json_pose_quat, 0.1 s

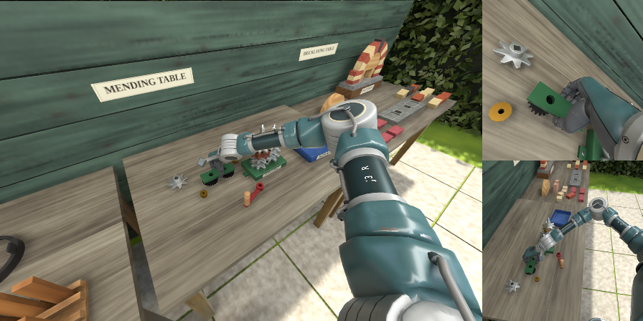R 647 -141 35, 0 0 -100, 98 20 0, 41, tips 15 19 124, 21 75 125, 4 75 125, -13 75 122, -28 71 109. Base. Head -23 42. Camera 132 -36 576, 68 -28 -68, -39 -92 0
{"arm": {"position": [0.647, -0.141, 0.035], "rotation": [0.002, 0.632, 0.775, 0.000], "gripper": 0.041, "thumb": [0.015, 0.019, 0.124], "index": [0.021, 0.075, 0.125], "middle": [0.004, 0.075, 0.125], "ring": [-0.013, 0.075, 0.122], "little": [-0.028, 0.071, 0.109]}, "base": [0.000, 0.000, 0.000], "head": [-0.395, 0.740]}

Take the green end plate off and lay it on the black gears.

{"arm": {"position": [0.647, -0.141, 0.032], "rotation": [0.003, 0.633, 0.774, -0.001], "gripper": 0.025, "thumb": [0.015, 0.054, 0.113], "index": [0.021, 0.055, 0.121], "middle": [0.004, 0.063, 0.122], "ring": [-0.012, 0.069, 0.121]}}
